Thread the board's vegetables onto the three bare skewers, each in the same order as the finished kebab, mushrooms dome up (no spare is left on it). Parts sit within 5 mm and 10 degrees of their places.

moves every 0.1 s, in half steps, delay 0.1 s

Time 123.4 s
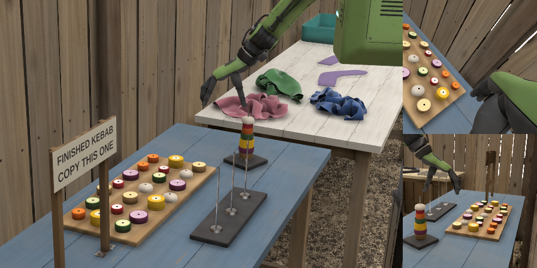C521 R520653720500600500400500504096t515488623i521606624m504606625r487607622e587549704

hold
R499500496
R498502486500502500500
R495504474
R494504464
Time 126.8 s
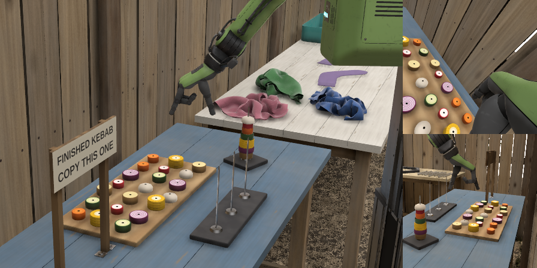C521 R497654700500600500400500492072t515488623i516605624m506544578r490540574e565549701

Rm500500498r500500495
R499500498498502501500t500506501i500494501
R498500494498506504500t500512501i500489501
R496502491496512508500t500513501i500487501
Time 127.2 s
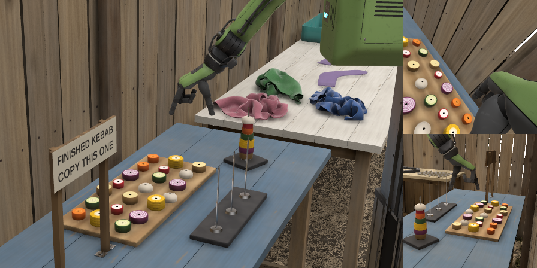C521 R497654700499600499400499493066t515491624i515601625m506544575r490541567e566549701

R493504483492518516500t500513500i500486500
R488508477488520521500t500512500i500486500
R483512467487522522500t500513500i500488500
R476514458485522523500i500492500m500500499r500500499
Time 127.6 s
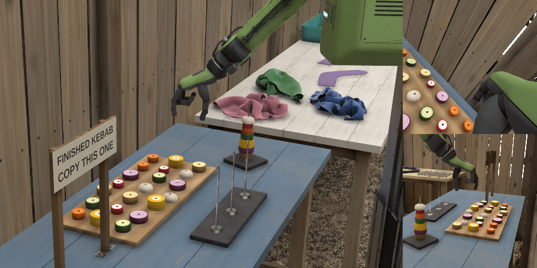C521 R494655695487599494401487507040t515508624i515583625m506544574r490541566e575558700

R469518448485522523500t500501500i500499500m500500499
R464522442487524520500t500503500i500495500
R460522435487526517500t501516498i501483498m500500498r500500498
R455524432490526513500t499500500i500499500m500500501r500500501
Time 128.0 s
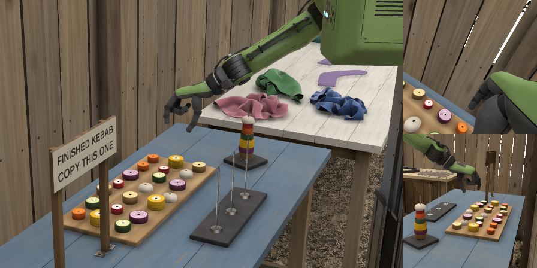C521 R487659684470594487407474527030t515515624i515576625m506544574r490541566e586579692

R451528427490526507500t499497500i499506500
R449530424491524502500t499493501i499510501r500500501
R446532420492524493500t500498500
R445536422492522486500
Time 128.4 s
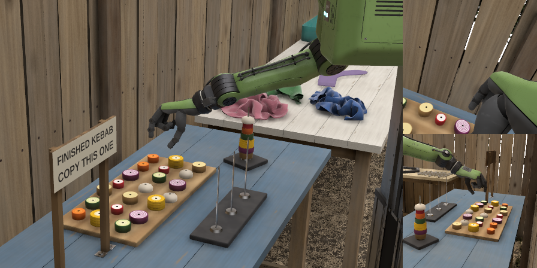C521 R476665668464592487415473546031t515515624i515578625m506544574r490541566e586603674

R443538420493516480500
R444544424492512476500
R448552429493506473500
R456554440494500475500
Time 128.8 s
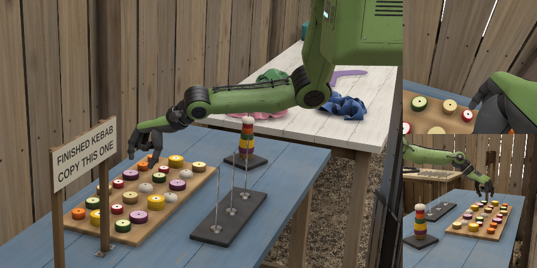C521 R464675651477596485418489556031t515515624i515578625m506544575r490541566e571619652

R470550460497498482500
R486540478498498491500
R497528492499498496500
R500516500
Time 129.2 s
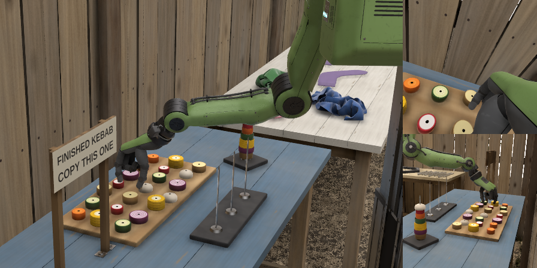C521 R459685643489598483417500555031t515515624i515578625m506544575r490541566e558621640

hold
hold
hold
hold
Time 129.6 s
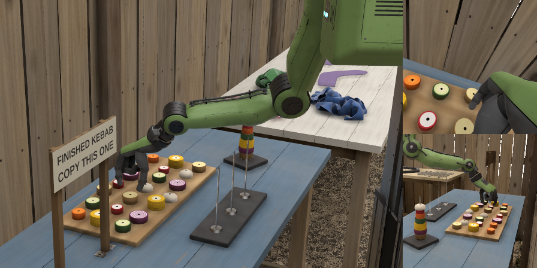C521 R459686643489598483417500555031t515515624i515578625m506544575r490541566e557621639

R501512504
R502526506501498502500
R501536504
R501540504500498500500t500505500i500496500
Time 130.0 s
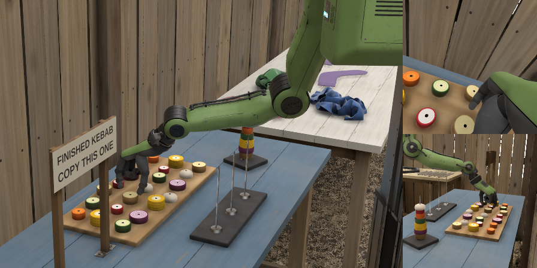C521 R459690644489598483416500554031t515515624i515578625m506544575r490541566e557621639

R500530503t500506500i500495500
R501516502i500495500
R501506502t500504500i500495500
Rt500504500i500494500
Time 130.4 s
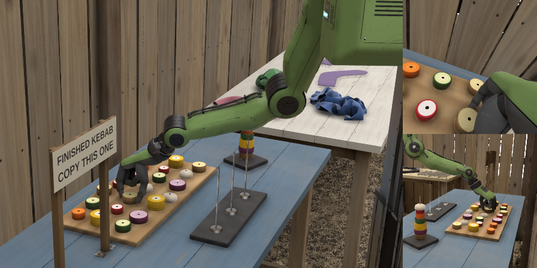C521 R459695644489598482416500554024t515520624i515574626m506544575r490541566e554621638

R500500500t500502499i500496499m500500499
Rt501507499i501493499m500500497r500500498
R500498500t501508498i501492498r500500497
R500486500t501510499i501492499m500500497r500500497
R502470499500502500500m500500497r500500497
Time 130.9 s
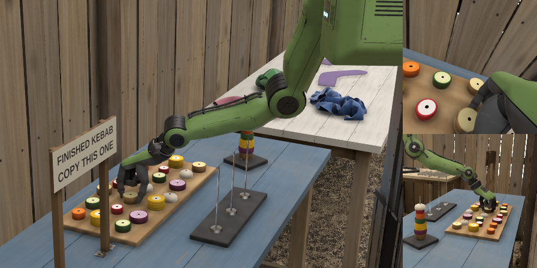C521 R459695644489598482416500554022t515521624i515572625m506544572r490541564e554621638

R510446493m500500497r500500497
R522426486500502500500i501491498m500500497r500500497
R539420476500498500500
R552424466500496500500t500508498m500500497r500501497
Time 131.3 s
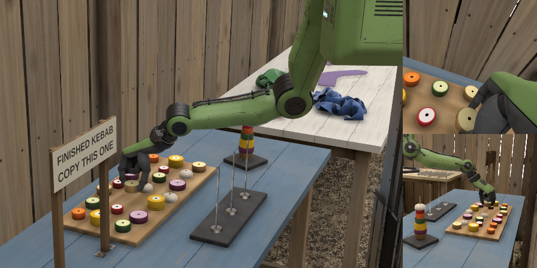C521 R462685643489598483416500555021t515522624i515573626m506544568r490541560e561622640

R560430460500492500500
R565436457500490500500m500500497r500501498
R568442455500488500500
R572446452500486500500m500501498r500501498
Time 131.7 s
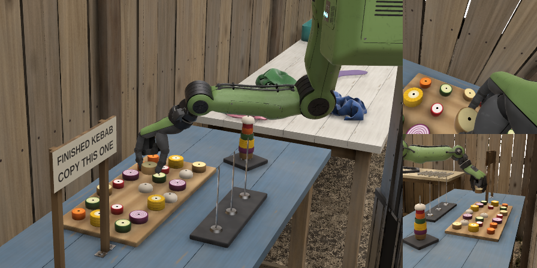C521 R474669636489598483414499551022t515521624i515572625m506544565r490542557e575622642

R575450450500486500500
R575454450499484498500
R576458449499484498500
R578462447499482498500
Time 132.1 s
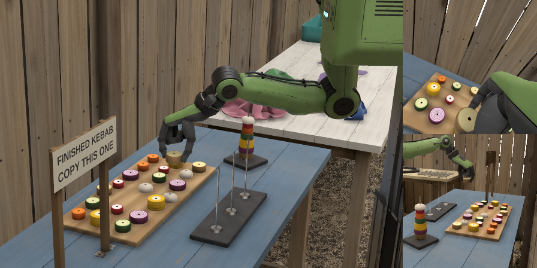C521 R490657626490598482409499542022t515521624i515572625m506545563r490543556e589622642

R578466447499482498500
R578472447499482498500
R568486455499484498500
R554498462499486498500
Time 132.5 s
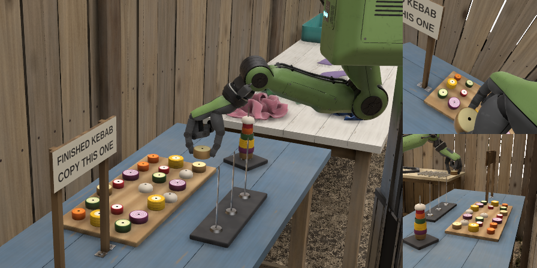C521 R507650615494598481404500529022t515521624i515572625m506545563r490543556e604619635

R534510475
R513516488498496501500
R502512496
hold
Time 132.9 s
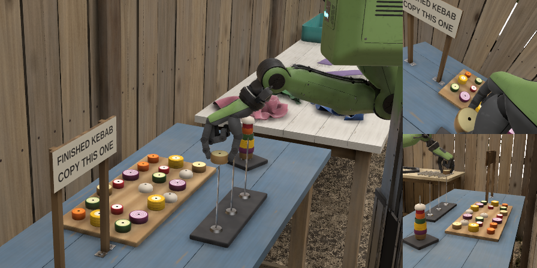C521 R515651610495598480403500523022t515521624i515572625m506545563r490543556e613617628

hold
hold
hold
R500504500t502509499m500500499
R500508500
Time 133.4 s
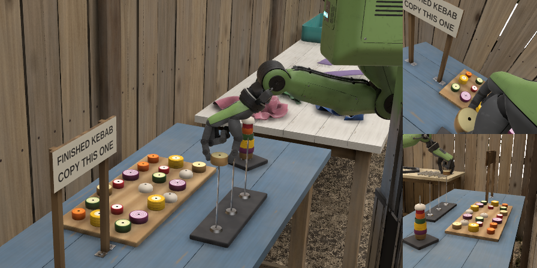C521 R515651610495598480403500523022t515521624i515572625m506545563r490543556e614617628

R502510499
R500512497
R499518498
R500528500
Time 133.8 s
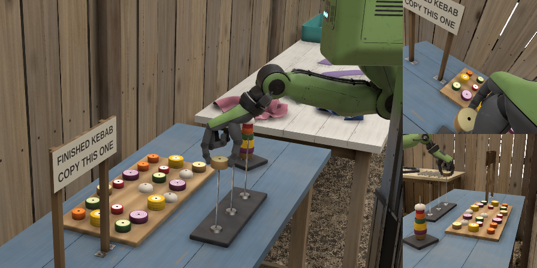C521 R515654610495598479403500523022t516521624i515572625m506545562r490543556e614616628

R501546502496506501500
R501564502490512503500
R502576503484518505500
R502582503482520506500
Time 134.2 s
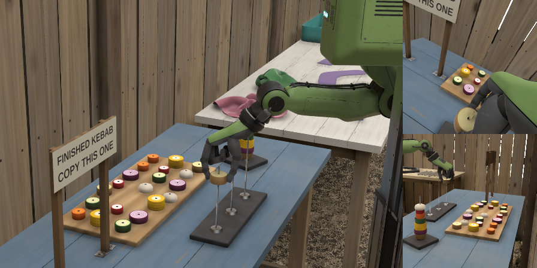C521 R515665610492596475404500528022t515521624i515572625m506545562r490543556e615616627

R502590503488514504500
R501596502
R498588501
R498570501t500506499i500493499
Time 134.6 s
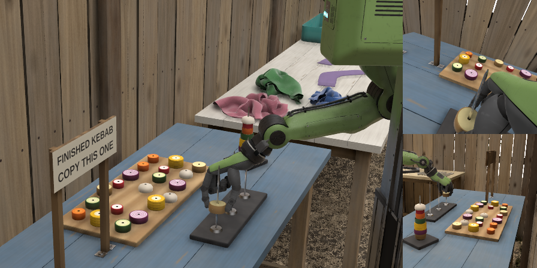C521 R516685610488594468407500536022t515522624i515572625m506545562r490543556e615616627

R500546500t500502500i500498500
R500524500t500499500i500501500
R500510500500500500500t500498500i500502500
Rt500497500i500503500
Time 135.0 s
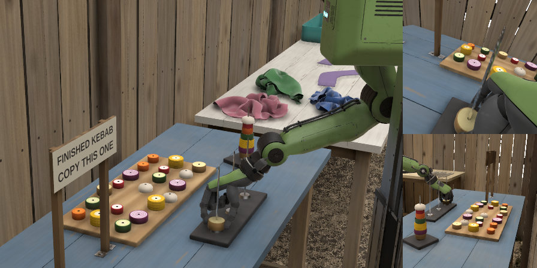C521 R516694610488594468407500536024t515520625i515574625m506545562r490543556e611618625

Rt500496500i500504500
Rt500496500m500499505r500498505
Rt500497500m500499506r500497506
R500494500t500495500i500504500m500501507r500498506
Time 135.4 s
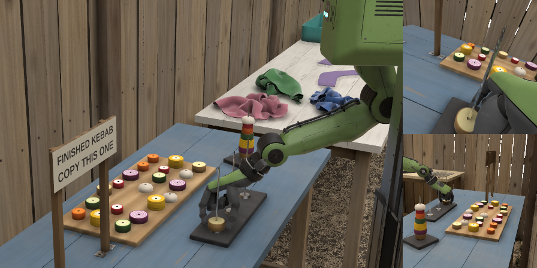C521 R516694610488594468407500536030t515516625i515578625m506544565r490541558e611618625

R500482500m500500506r500500506
R500460500m500500505
R500432500m500499504
R500412500r500500501
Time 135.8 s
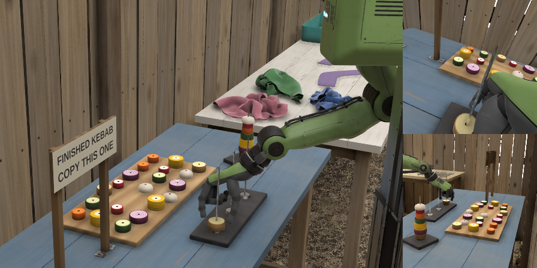C521 R515688610488594468407500536036t515512625i515581625m506544573r490540565e612617626

R502404499504496499500
R500404497510488497500
R498410494518482494500
R494416495518480494500
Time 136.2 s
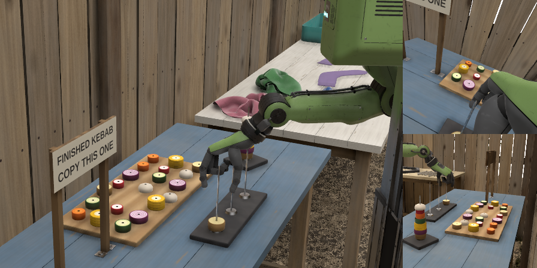C521 R516667610491596473405500531036t515512625i515581625m506543574r490540566e616615628

R488416497
R474424502504498499500
R452450508502504499500
R431484511502508499500
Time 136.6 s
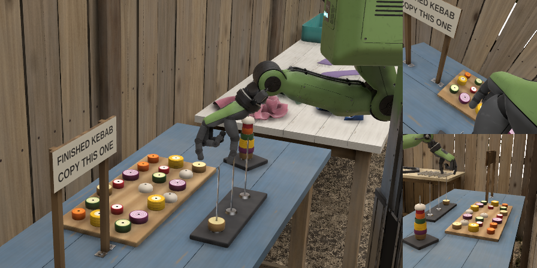C521 R512650611494598480403499524036t515512625i515581625m506543574r490540566e611618629

R416518515500508500500
R410542517500508500500
R413554517500506500500
R419560518500506500500
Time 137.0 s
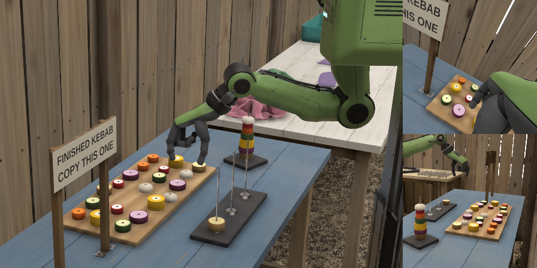C521 R494656614494598480405500530036t515512625i515581625m506543574r490540566e593623630

R423566517
R427572516501504502500
R432576515
R439576515500504500500
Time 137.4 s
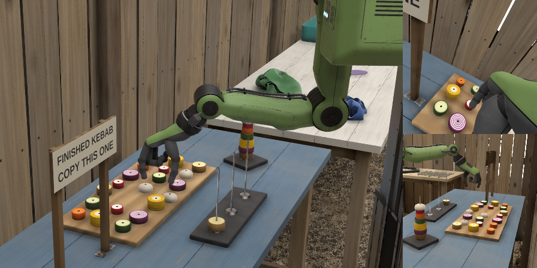C521 R477670617494598481406500533036t515512625i515581625m506543574r490540566e578625629

R452570513
R467558509
R484540505
R495522504
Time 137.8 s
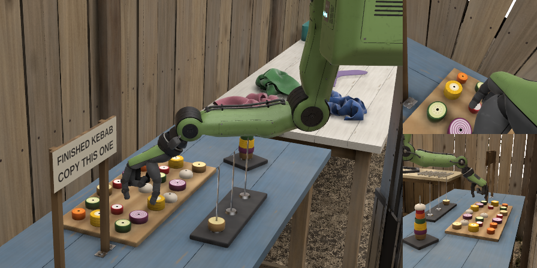C521 R467685619494598480406501534036t515512625i515581625m506543574r490540566e567625627

R501510502501500502500
hold
hold
R500498500500500500500
R500504500
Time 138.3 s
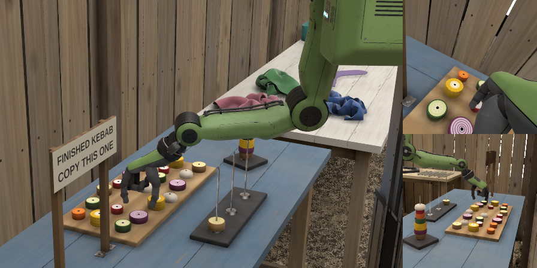C521 R467687619493598480406500534036t515512625i515581625m506543574r490540566e566625627

R500516500
R500528500500498500500
R500538500
R500538500t500505500i500495500
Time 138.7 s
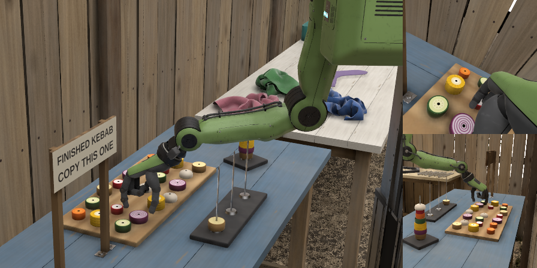C521 R467691619493598481406500533036t515512625i515581625m506543574r490540566e565625627

R500526500
R500512500i500495500
R500504500t500504500i500495500
Rt500504500i500494500
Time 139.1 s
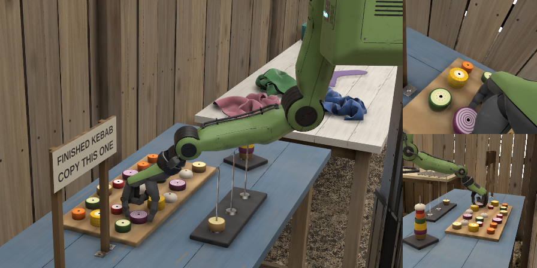C521 R467696619493598480406500533029t515516625i515576625m506543574r490540566e564625626

Rt500501500i500498500
Rt500505499i501495499m500500499r500500499
R500496500t500509498i501492498m500500497r500500497
R500482500
R506464498t501510499i501491499m500500497r500500497
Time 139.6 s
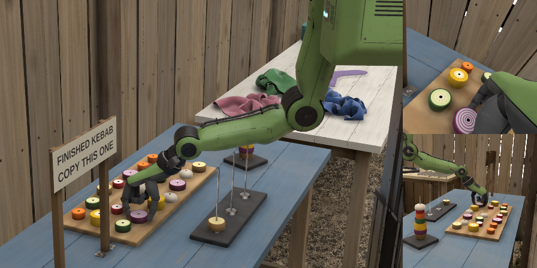C521 R467695619493598480406500533026t515518624i515574625m506544572r490540564e564625626

R522442496m500500497r500500497
R537426493m500500497
R550420490500498500500t500508499m500500497r500500497
R561422488
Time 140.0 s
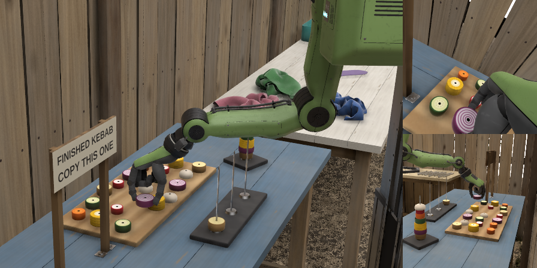C521 R473682618493598481406500533026t515518624i515574625m506544569r490540560e571626628

R567424486500496500500m500500497r500501497
R568428485500496500500
R570430483500496500500m500500497r500501498
R573432484500496500500
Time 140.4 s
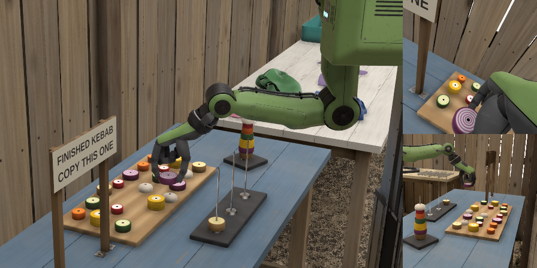C521 R487665616493598481405499531026t515518624i515574625m506544565r490541557e585625630

R575436484500494500500
R577442483500494500500m500501499r500502499
R577448483499494498500
R573464484499494498500
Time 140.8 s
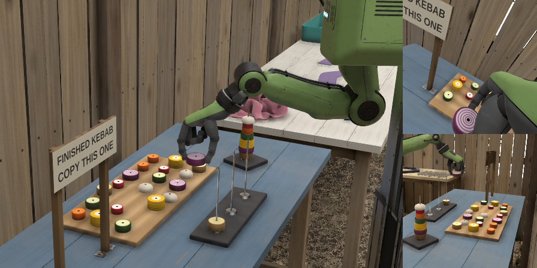C521 R504652613494598480404499527026t515518624i515574625m506544563r490543556e600622630

R558488484499494498500
R539508489500494500500
R518518494
R506520498
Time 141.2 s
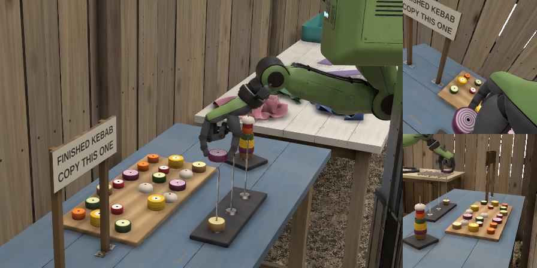C521 R515650610495598480403499523026t515518624i515574625m506545563r490544555e612617629

R502512499499500498500
hold
hold
R500502500
